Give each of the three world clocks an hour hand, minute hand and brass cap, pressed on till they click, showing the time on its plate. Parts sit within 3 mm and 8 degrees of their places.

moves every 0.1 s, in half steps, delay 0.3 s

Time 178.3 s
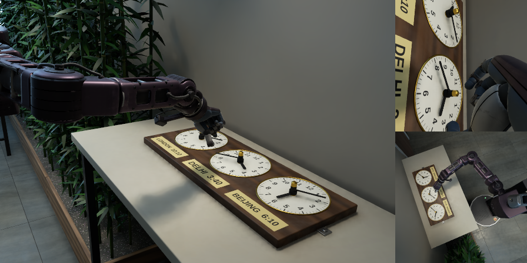C521 R511591464549587494516497599030t513510591i513569591m506537562r492534555l482533550e441545402

R487492493
R494498499
hold
hold
hold
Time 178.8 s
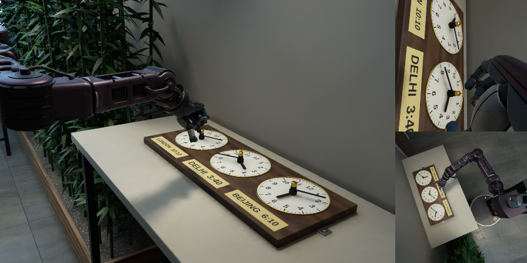C521 R502586459549587494516497599029t513510591i513568592m506537562r492534555l482533550e431545393

hold
R500502502
hold
R500500502
hold
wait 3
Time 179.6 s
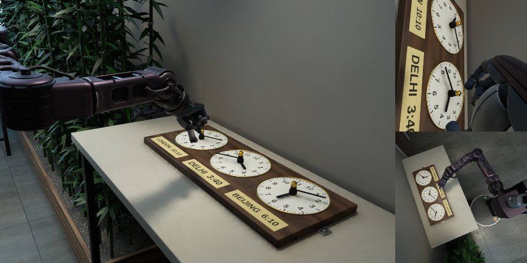C521 R502586459548587494516497599029t513510591i513568592m506537562r492534555l482533550e431545393

hold
hold
hold
hold
hold
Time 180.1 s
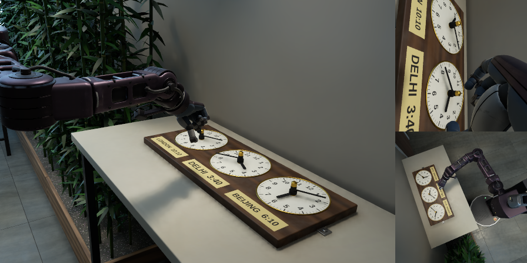C521 R503586459548587494516497599029t513510591i513568592m506537562r492534555l482533550e431545393

hold
hold
hold
hold
hold
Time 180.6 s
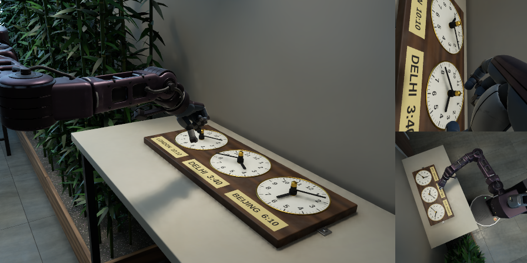C521 R503586459548587494516497599029t513510591i513568592m506537562r492534555l482533550e431545393

hold
hold
hold
hold
hold
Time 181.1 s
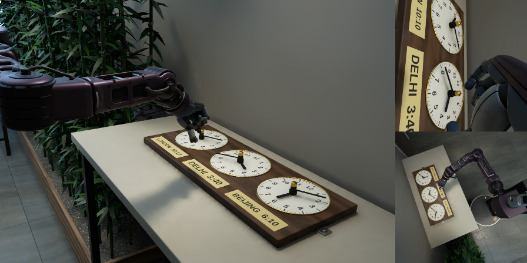C521 R503586459548587494516497599029t513510591i513568592m506537562r492534555l482533550e431545393

done
